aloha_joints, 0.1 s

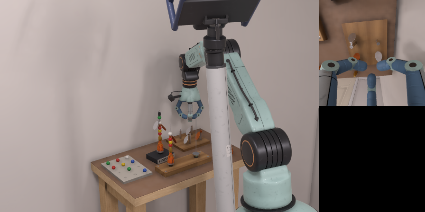R joints 18 42 66 3 65 17, 585 -188 96, 0 0 -100, 81 -58 -1, 22, tips 0 -19 132, 16 9 132, -16 9 132. Torso joints 283. Base. Camera -991 1041 937, 77 -53 -36, -57 -82 -2
[0.309, 0.740, 1.153, 0.047, 1.130, 0.295, 0.15, 0.000, -0.019, 0.132, 0.016, 0.009, 0.132, -0.016, 0.009, 0.132, 0.283, 0.000, 0.000, 0.000]

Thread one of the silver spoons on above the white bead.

[0.329, 0.819, 1.056, 0.049, 1.142, 0.212, 0.15, 0.000, -0.018, 0.132, 0.016, 0.010, 0.132, -0.016, 0.008, 0.132, 0.283, 0.000, 0.000, 0.000]
